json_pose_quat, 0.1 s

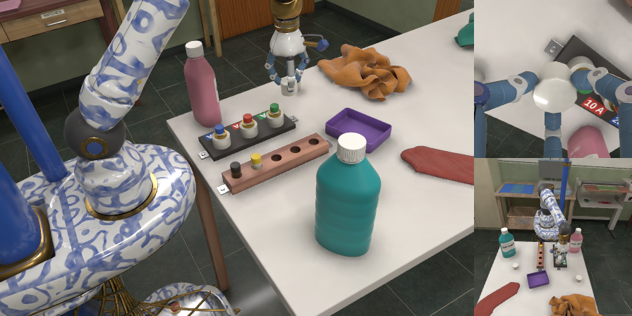R 560 93 124, 1 1 -100, -100 -7 -1, 37, tips 0 -25 146, 24 14 145, -24 14 146. Base. Camera 60 -683 669, 29 70 -65, 88 -47 -11
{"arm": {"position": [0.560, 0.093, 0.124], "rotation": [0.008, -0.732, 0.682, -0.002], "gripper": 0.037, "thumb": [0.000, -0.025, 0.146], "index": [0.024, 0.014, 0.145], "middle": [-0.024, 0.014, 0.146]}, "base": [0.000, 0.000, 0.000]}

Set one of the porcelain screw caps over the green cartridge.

{"arm": {"position": [0.525, 0.090, 0.123], "rotation": [0.003, -0.831, 0.556, 0.004], "gripper": 0.023, "thumb": [0.000, -0.008, 0.138], "index": [0.002, 0.001, 0.134], "middle": [0.000, 0.001, 0.134]}}
